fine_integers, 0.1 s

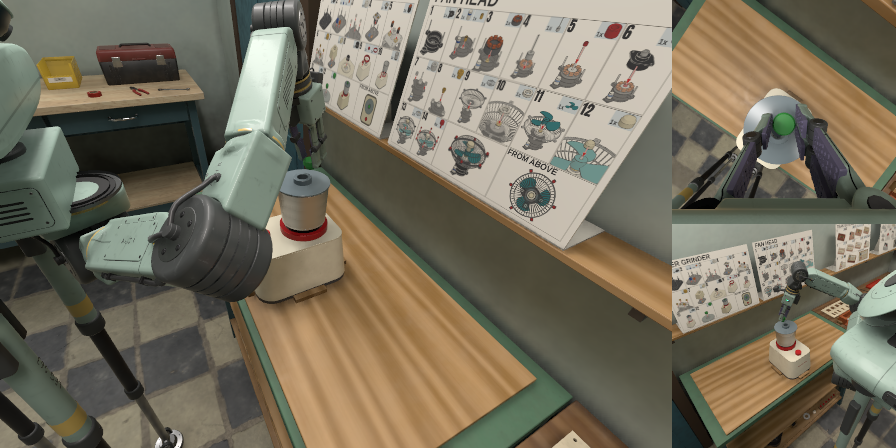R 635 9 326, 27 17 -95, 58 -81 1, 29. Base. Camera 365 -591 615, 40 71 -58, 88 -47 3
63456,861,32551,-28736,-9222,-4755,2867,0,0,0

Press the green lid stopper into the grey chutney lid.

61607,501,32476,-28730,-8889,-4611,1984,1,-11,-1
